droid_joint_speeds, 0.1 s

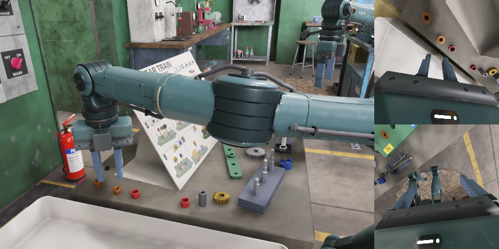R joints 126 58 -96 129 -59 97 -108, 305 -204 1038, 0 0 -100, 0 -100 0, 110. L joints 107 51 -111 55 -77 90 -40, 553 463 939, -1 0 -100, -68 -74 0, 29. Torso joints 315. Base. Camera 93 777 1274, 57 -72 -39, -79 -61 -2

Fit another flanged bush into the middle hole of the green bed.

[-0.19, 0.62, -0.08, 0.30, -0.32, 0.08, -0.31, 0.00, -0.20, -0.19, 0.03, -0.10, 0.04, -0.17, 0.19, 0.74, 0.002, 0.000, 0.000, 0.00]
